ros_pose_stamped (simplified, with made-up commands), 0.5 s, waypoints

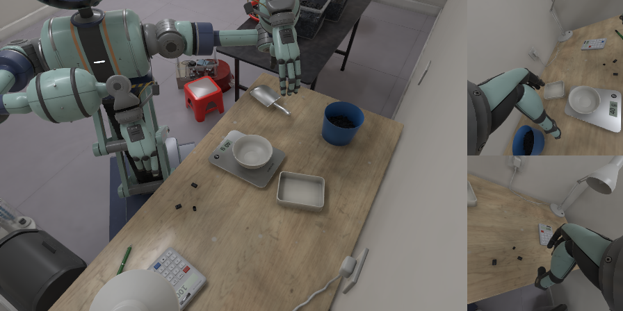R 499 123 180, -1 0 -100, 99 16 0, 31, tips 16 14 109, 16 77 108, 6 44 75, -10 40 66. L 367 509 295, 0 0 -100, -100 0 0, 96, tips 15 12 123, 21 -106 124, 4 -106 125, -13 -107 122. Camera 1042 231 866, -60 13 -79, 22 97 -1
right_pose: {position: {x: 0.4990, y: 0.1233, z: 0.1803}, orientation: {x: -0.650, y: -0.760, z: 0.001, w: 0.002}}
right_gripper: {position: 0.0308}
right_thumb: {thumb_x: 0.0163, thumb_y: 0.0145, thumb_z: 0.1092}
right_index: {index_x: 0.0160, index_y: 0.0768, index_z: 0.1084}
right_middle: {middle_x: 0.0059, middle_y: 0.0439, middle_z: 0.0747}
right_ring: {ring_x: -0.0102, ring_y: 0.0402, ring_z: 0.0661}
left_pose: {position: {x: 0.3667, y: 0.5085, z: 0.2946}, orientation: {x: 0.708, y: -0.706, z: -0.001, w: 0.000}}
left_gripper: {position: 0.0960}
left_thumb: {thumb_x: 0.0150, thumb_y: 0.0120, thumb_z: 0.1231}
left_index: {index_x: 0.0211, index_y: -0.1056, index_z: 0.1242}
left_middle: {middle_x: 0.0040, middle_y: -0.1062, middle_z: 0.1253}
left_ring: {ring_x: -0.0125, ring_y: -0.1069, ring_z: 0.1215}

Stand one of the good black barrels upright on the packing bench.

right_pose: {position: {x: 0.5300, y: 0.1547, z: 0.0753}, orientation: {x: -0.613, y: -0.790, z: -0.005, w: 0.002}}
right_gripper: {position: 0.0175}
right_thumb: {thumb_x: 0.0168, thumb_y: 0.0263, thumb_z: 0.1048}
right_index: {index_x: 0.0173, index_y: 0.0662, index_z: 0.1056}
right_middle: {middle_x: 0.0059, middle_y: 0.0439, middle_z: 0.0717}
right_ring: {ring_x: -0.0102, ring_y: 0.0402, ring_z: 0.0631}
left_pose: {position: {x: 0.3669, y: 0.5084, z: 0.2945}, orientation: {x: 0.708, y: -0.706, z: -0.001, w: 0.000}}
